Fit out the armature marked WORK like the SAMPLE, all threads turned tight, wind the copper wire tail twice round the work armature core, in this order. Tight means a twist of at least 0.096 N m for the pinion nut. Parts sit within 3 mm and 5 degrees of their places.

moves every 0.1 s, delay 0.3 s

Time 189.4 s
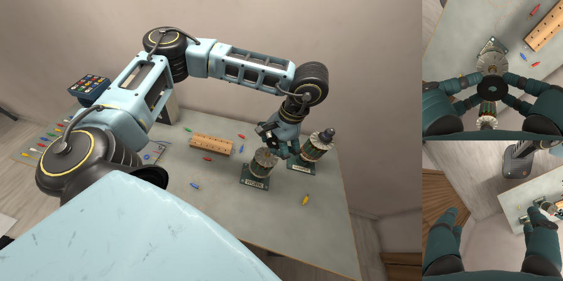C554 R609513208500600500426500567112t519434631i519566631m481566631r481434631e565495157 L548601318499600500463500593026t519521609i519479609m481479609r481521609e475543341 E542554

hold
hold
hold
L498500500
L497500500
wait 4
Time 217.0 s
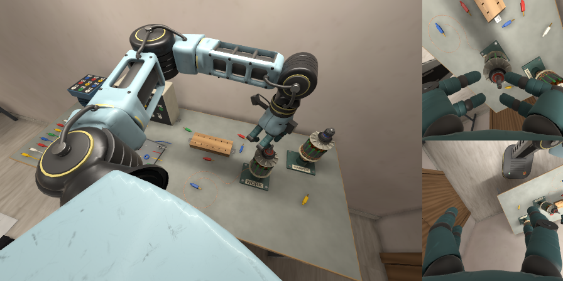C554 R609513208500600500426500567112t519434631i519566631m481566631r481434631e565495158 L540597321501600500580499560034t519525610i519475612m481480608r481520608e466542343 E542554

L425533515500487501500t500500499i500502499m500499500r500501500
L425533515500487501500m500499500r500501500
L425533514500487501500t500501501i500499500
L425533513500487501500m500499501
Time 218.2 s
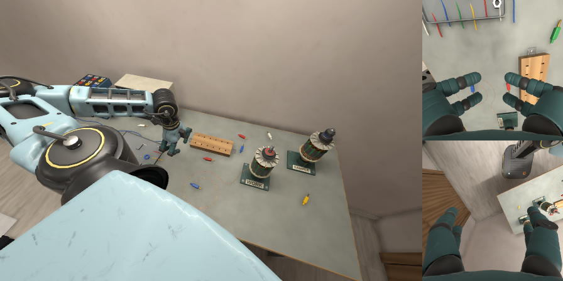C554 R609513208500600500426500567112t519434631i519566631m481566631r481434631e566495158 L460632337501600499542500591032t519524609i519476609m481476609r481524609e396550302 E542554

L450532505500491501500e496501488
L464529503500494501500
L477524502501496501500
L488518501
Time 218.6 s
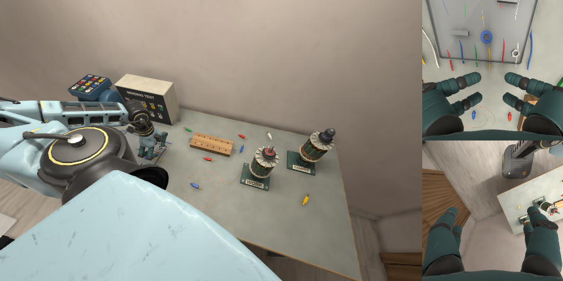C554 R609513208500600500426500567112t519434631i519566631m481566631r481434631e566495158 L437644340501600500529500596032t519524609i519476609m481476609r481524609e393548292 E542554

L495512500
L499506500
hold
hold
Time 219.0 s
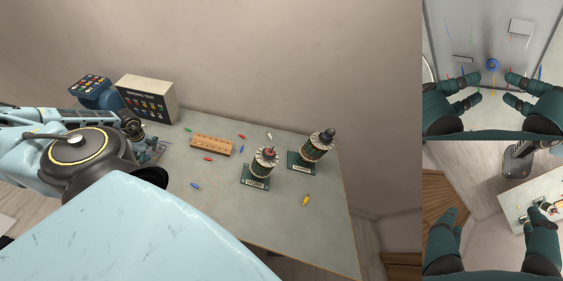C554 R609513208500600500426500567112t519434631i519566631m481566631r481434631e566495158 L428653341500600500525500597032t519524609i519476609m481476609r481524609e393549293 E542554

hold
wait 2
L502500499
hold
hold
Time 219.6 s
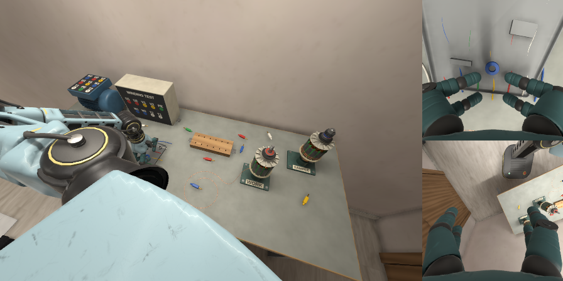C554 R609513208500600500426500567112t519434631i519566631m481566631r481434631e566495158 L428654341500600500525500597032t519524609i519476609m481476609r481524609e393549294 E542554

hold
L500505500
L500510500
L500514499
L500514499
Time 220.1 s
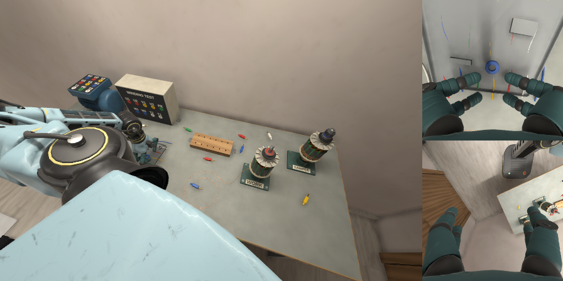C554 R609513208500600500426500567112t519434631i519566631m481566631r481434631e565495158 L429654341500600500525500597032t519524609i519476609m481476609r481524609e393549294 E542554

L500512499e504500513
L500510499e505498513
hold
hold
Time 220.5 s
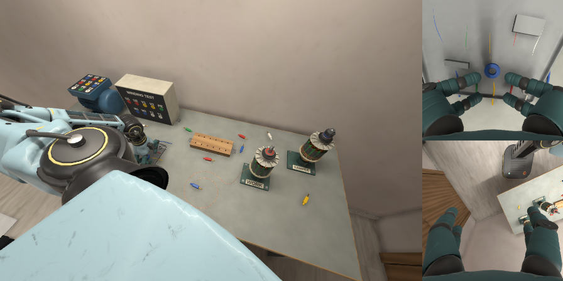C554 R609513208500600500426500567112t519434631i519566631m481566631r481434631e566495158 L429659340500600500525500597032t519524609i519476609m481476609r481524609e395550298 E542554

hold
Lt500495500i500505500m500505500r500495501
hold
Lt500495500i500505500m500505500r500495500
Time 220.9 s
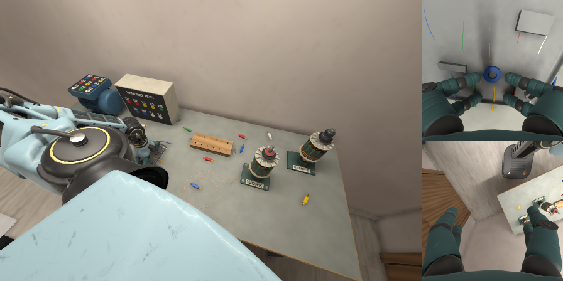C554 R609513208500600500426500567112t519434631i519566631m481566631r481434631e565495158 L429661340500600500525500597032t519524609i519476609m481476609r481524609e396550300 E542554

L500500500t500495500i500505500m500505500r500495500
Lt500495500i500505500m500505500r500495500
Lt500497500i500503500m500505500r500495500
Lt500501500i500499500m500505500r500495500
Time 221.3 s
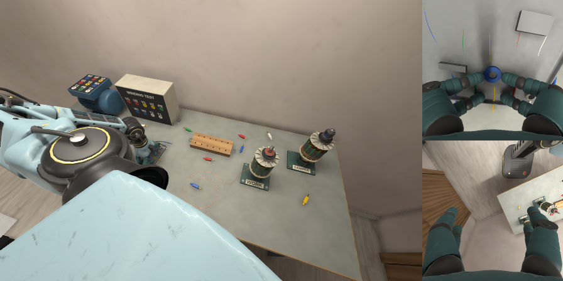C554 R609513208500600500426500567112t519434631i519566631m481566631r481434631e565495158 L429661340500600500525500597020t519518609i519482609m481482609r481519609e396550300 E542554

Lm500505500r500495500
Lm500505500r500495500
Lm500505500r500495500
Lm500505500r500495500
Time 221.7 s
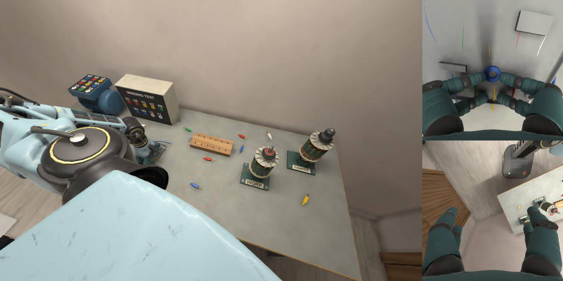C554 R609513208500600500426500567112t519434631i519566631m481566631r481434631e565495158 L429661341500600501525500597019t519517609i519482609m481487609r481513609e396550300 E542554

Lm500505500r500495500
Lt500499499i500501499m500501499r500499499
Lt500498498i500503498m500501498r500499498
Lt500498499
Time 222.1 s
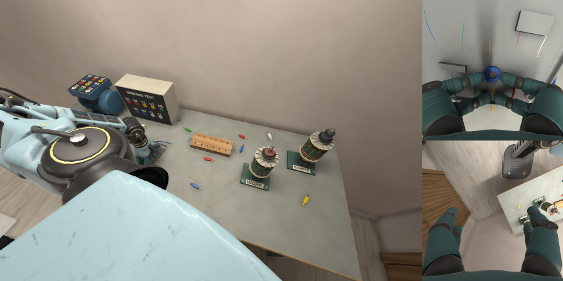C554 R609513208500600500426500567112t519434631i519566631m481566631r481434631e565495158 L429661341500600500525500597020t519518609i519482609m481492609r481508609e396550300 E542554

Li500503499m500502498r500498498
Lt500499500m500501499r500499499
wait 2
L500498500
L501495500
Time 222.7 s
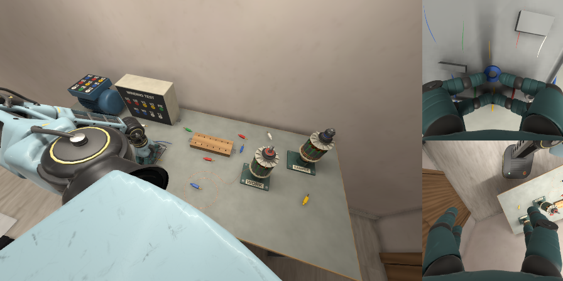C554 R609513208500600500426500567112t519434631i519566631m481566631r481434631e565495158 L429661341500600501525500597015t519516608i519484608m481493608r481507608e396550300 E542554

L503488499t500499500
L506481498
L515472497
L526465496
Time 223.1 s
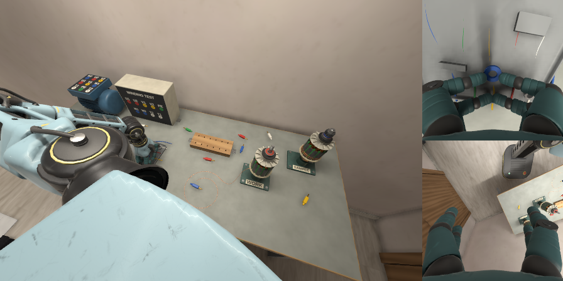C554 R609513208500600500426500567112t519434631i519566631m481566631r481434631e566495158 L429659340500600500525500597015t519516608i519484608m481493608r481507608e395549299 E542554

L540460495
L552458494m500502500r500498500e501502504
L562458492i500502499m500502499r500498499e506508515
L569459491
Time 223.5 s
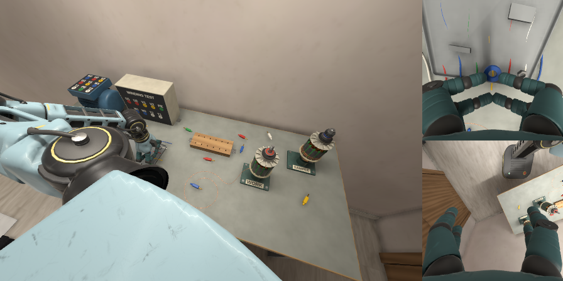C554 R609513208500600500426500567112t519434631i519566631m481566631r481434631e566495158 L437648340500600501525499597015t519516608i519484608m481493608r481507608e394547296 E542554

L572460491t500498499
L574460491
L574460491
L574459490
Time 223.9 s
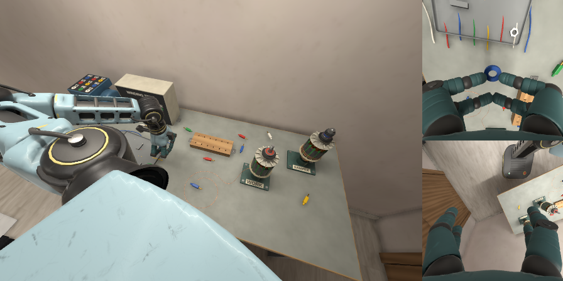C554 R609512208500600500426500567112t519434631i519566631m481566631r481434631e565495158 L457634337500600501525499597015t519516608i519484608m481493608r481507608e396549300 E542554

L574459490
L574460489
Re500500499 L574461489e568490548
L574463487e573484540
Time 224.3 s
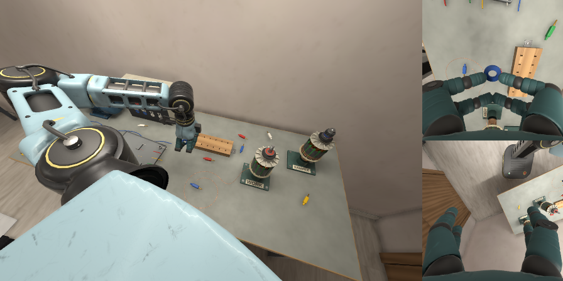C554 R609512208500600500426500567112t519434631i519566631m481566631r481434631e565495158 L486618334499600501525499597015t519515608i519484608m481494608r481507608e411551324 E542554

L574466485e576484532
L575470481e579485523
L575476477e581487514
L574482474
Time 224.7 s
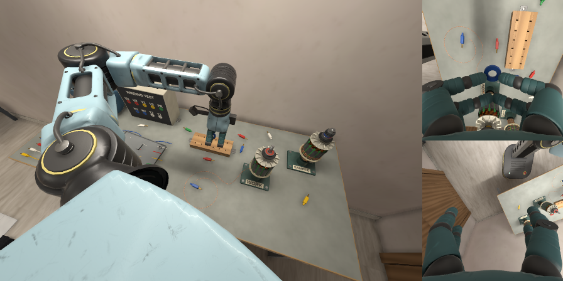C554 R609512208500600500426500567112t519434631i519566631m481566631r481434631e565495158 L512605330499600501525500597015t519515608i519484608m481494608r481507608e437547339 E542554

L568487475
L559493477
L546498482
L533501487
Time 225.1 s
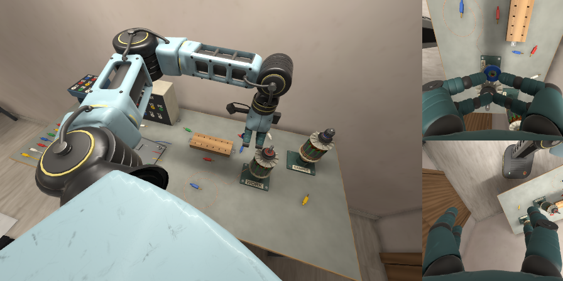C554 R609513208500600500426500567112t519434631i519566631m481566631r481434631e565495157 L538598322499600500525500597015t519515608i519484608m481494608r481507608e465543343 E542554

L519503492
L508504496
L502503499
hold
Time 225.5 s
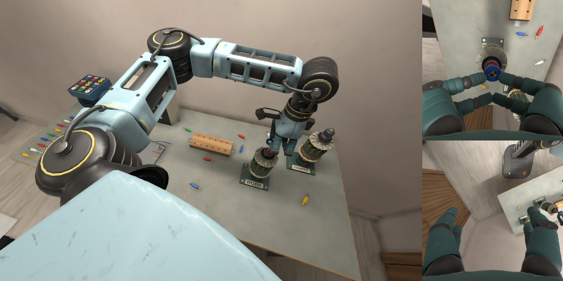C554 R609513208500600500426500567112t519434631i519566631m481566631r481434631e564495157 L551598317499600500525500597015t519515608i519484608m481494608r481507608e479543340 E542554

hold
hold
hold
hold
L497500500
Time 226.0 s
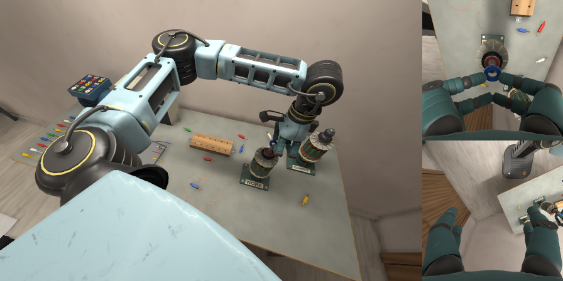C554 R609513208500600500426500567112t519434631i519566631m481566631r481434631e565495157 L553599317500600500525500597015t519515608i519484608m481494608r481507608e480543340 E542554

hold
L497500500
L498499500
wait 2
L499501499
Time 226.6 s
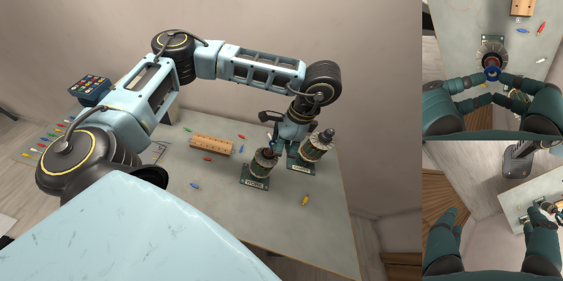C554 R609513208500600500426500567112t519434631i519566631m481566631r481434631e565495157 L552599317500600500525500597015t519515608i519484608m481494608r481507608e479543340 E542554

L499503499
L500505498
L499506499
L499506499
L499506500
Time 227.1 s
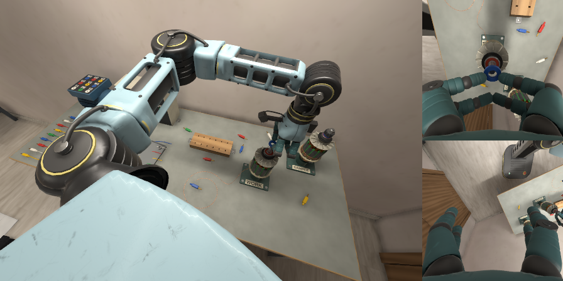C554 R609513208500600500426500567112t519434631i519566631m481566631r481434631e565495157 L552600317500600501525500597015t519515608i519484608m481494608r481507608e479544340 E542554

L499506500
L498506500
L498507500500500499500
L498507500
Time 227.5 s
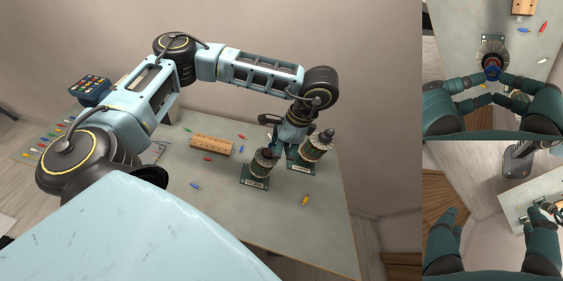C554 R609513208500600500426500567112t519434631i519566631m481566631r481434631e565495157 L552602316500600500525500597015t519515608i519484608m481494608r481507608e480545340 E542554

L499507500
L499506499
L499506499
L499506499
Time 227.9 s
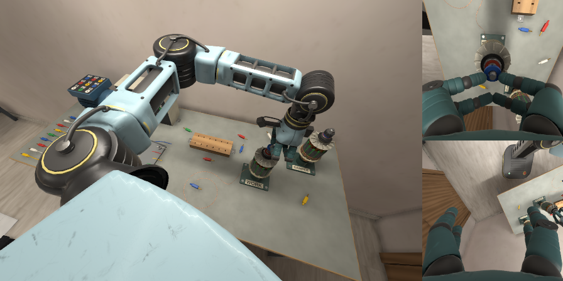C554 R609513208500600500426500567112t519434631i519566631m481566631r481434631e565495157 L552605317500600500525499597015t519515608i519484608m481494608r481507608e479546340 E542554

L499506500
L498506500
L498505500
hold
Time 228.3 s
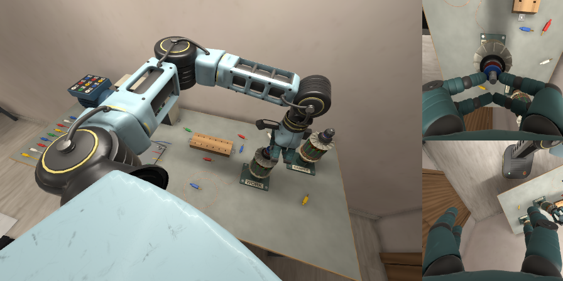C554 R609513208500600500426500567112t519434631i519566631m481566631r481434631e565495157 L552607316500600500525500597015t519515608i519484608m481494608r481507608e479547340 E542554

hold
hold
Li500502499
Lt500499500i500501500m500501500r500499500
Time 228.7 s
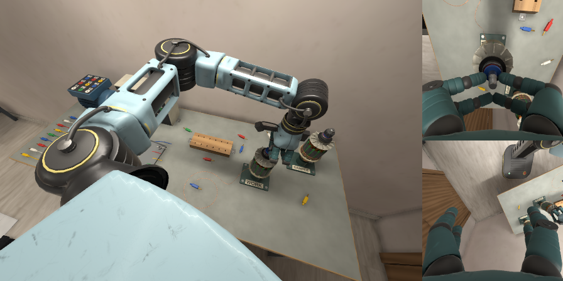C554 R609513208500600500426500567112t519434631i519566631m481566631r481434631e565495157 L552609317501600500525499597015t519515608i519484608m481494608r481507608e479548340 E542554

Lt500501500i500499500m500499500r500501500
Lt500504500i500497500m500496500r500504500
Li500496500
Lt500501500i500499500m500491500r500509500
Li500501500
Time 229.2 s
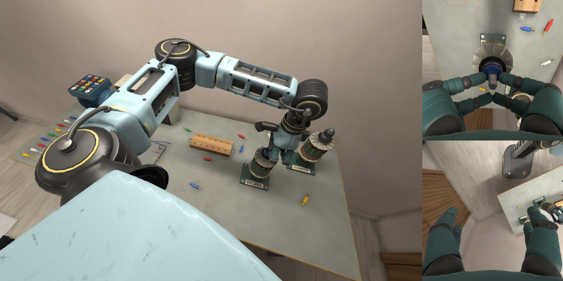C554 R609513208500600500426500567112t519434631i519566631m481566631r481434631e565495157 L552609317501600500525499597016t519516609i519484608m481493609r481507609e479548340 E542554

hold
hold
Lt500500501i500500501m500498501
L499499499r500501501
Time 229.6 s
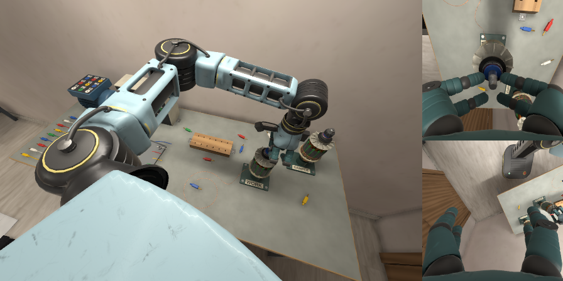C554 R609513208500600500426500567112t519434631i519566631m481566631r481434631e565495157 L552609317501600500525499597019t519518608i519482608m481484608r481516609e479548340 E542554

L499498499
L499496500
L499491500
L498485500
L495478501500499500500
L491473502t500506500i500494500m500494500r500506500
